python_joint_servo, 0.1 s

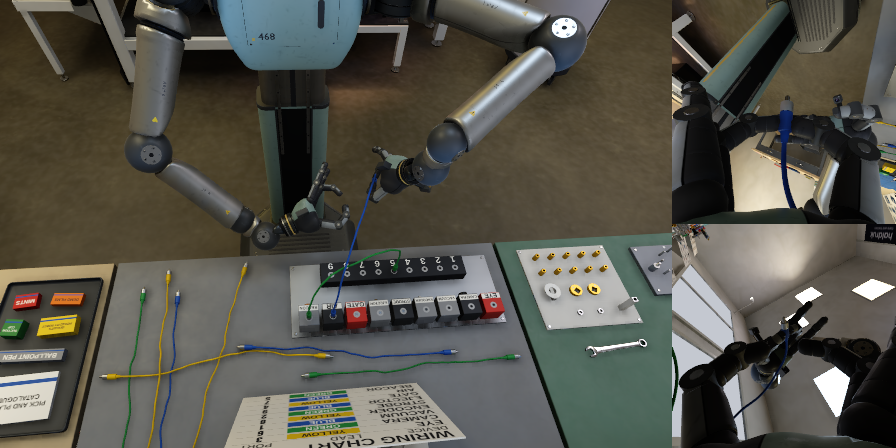R joints 42 21 -114 72 35 59 -16, 321 121 186, -26 92 28, -90 -33 27, 25, tips 0 -22 129, 23 102 129, 0 21 131, -23 103 129. L joints 95 53 -119 117 -63 30 -48, 307 191 242, -53 -34 -78, 83 -42 -37, 7, tips 0 14 128, 23 -84 143, 0 -10 131, -23 -79 145. Torso joints 850. Base. Camera 979 -16 1049, -55 10 -83, 10 99 5
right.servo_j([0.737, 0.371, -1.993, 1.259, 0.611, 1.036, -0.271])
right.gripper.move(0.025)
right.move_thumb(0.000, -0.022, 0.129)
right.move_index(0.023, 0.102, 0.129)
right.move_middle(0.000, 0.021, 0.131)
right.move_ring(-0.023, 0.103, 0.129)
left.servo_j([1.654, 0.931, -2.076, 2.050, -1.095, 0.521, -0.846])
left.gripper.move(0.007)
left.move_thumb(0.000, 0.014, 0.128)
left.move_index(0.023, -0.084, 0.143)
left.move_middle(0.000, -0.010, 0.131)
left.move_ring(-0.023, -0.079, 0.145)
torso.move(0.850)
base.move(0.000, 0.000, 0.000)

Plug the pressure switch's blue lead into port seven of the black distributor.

right.servo_j([0.839, 0.514, -2.132, 1.454, 0.641, 0.845, -0.315])
right.gripper.move(0.027)
right.move_thumb(0.000, -0.023, 0.129)
right.move_middle(0.000, 0.022, 0.131)
right.move_ring(-0.023, 0.102, 0.129)
left.servo_j([1.654, 0.931, -2.076, 2.051, -1.096, 0.521, -0.844])
left.gripper.move(0.000)
left.move_thumb(0.000, -0.001, 0.118)
left.move_index(0.023, -0.089, 0.140)
left.move_middle(0.000, 0.017, 0.108)
left.move_ring(-0.023, -0.078, 0.145)
